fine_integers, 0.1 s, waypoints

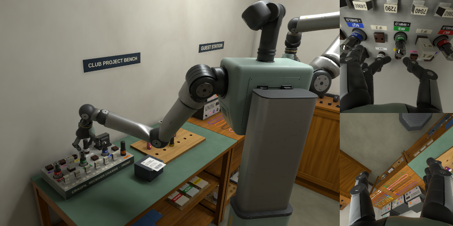R 416 -337 501, 0 0 -100, 0 100 0, 126, tips 0 -75 145, 23 74 147, 0 74 147, -23 74 147. L 348 759 161, 26 20 -94, -65 76 -2, 26, tips 0 24 144, 23 -78 145, 0 -20 145, -23 -77 145. Base. Camera -843 501 845, 91 -14 -38, -14 -99 4
41620,-33720,50074,-4,-31392,5,12610,0,-7530,14509,2303,7363,14674,0,7363,14674,-2303,7363,14674,34756,75930,16101,-9845,26404,1415,2586,0,2395,14397,2303,-7759,14499,0,-1961,14537,-2303,-7743,14512,0,0,0

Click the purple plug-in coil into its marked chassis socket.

41617,-33765,50050,-5,-31407,-17,12610,0,-7529,14510,2303,7360,14675,0,7360,14675,-2303,7361,14675,36883,72654,17086,-9835,26414,1392,3179,0,2595,14497,2303,-9159,13699,0,-2361,14637,-2303,-9343,13612,-8,-14,1
